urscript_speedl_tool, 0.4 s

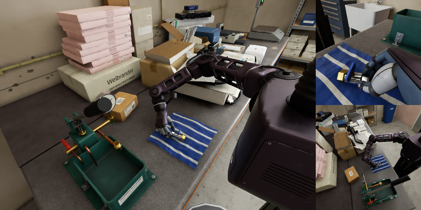R 45 538 477, 54 81 -23, -39 0 -92, 15, tips 14 26 104, 18 52 105, 3 56 106, -10 49 103, -23 51 92. Camera 571, -3 62 79, 100 4 0

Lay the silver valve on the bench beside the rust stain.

speedl(in_tool([-0.015, 0.000, 0.008, 0.00, 0.00, 0.00]), a=5)
rq_move(253)
set_thumb([0.000, 0.000, 0.000])
set_index([0.001, 0.002, 0.001])
set_middle([0.000, 0.000, 0.000])
set_ring([0.000, 0.000, 0.000])
set_little([0.000, 0.000, 0.000])
